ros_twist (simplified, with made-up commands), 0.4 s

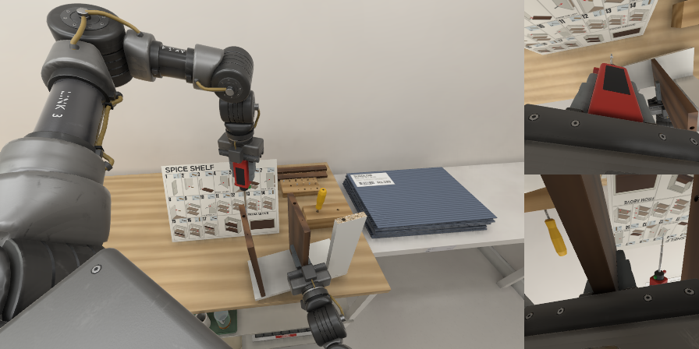R 480 146 142, 70 71 -2, -71 70 -10, 15. L 495 349 345, 0 0 -100, 25 -97 0, 42. Base. Head 32 42. Camera 123 47 772, 63 40 -67, 54 -84 0

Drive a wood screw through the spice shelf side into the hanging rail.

right_twist: {linear: {x: 0.014, y: -0.006, z: 0.141}, angular: {x: -0.65, y: -0.67, z: -0.02}}
right_gripper: {position: 0.000}
left_twist: {linear: {x: 0.040, y: 0.000, z: 0.018}, angular: {x: 0.00, y: 0.00, z: 0.00}}
left_gripper: {position: 0.033}
cmd_vel: {linear: {x: 0.000, y: 0.000}, angular: {z: 0.000}}
head: {pan: 0.00, tilt: 0.00}
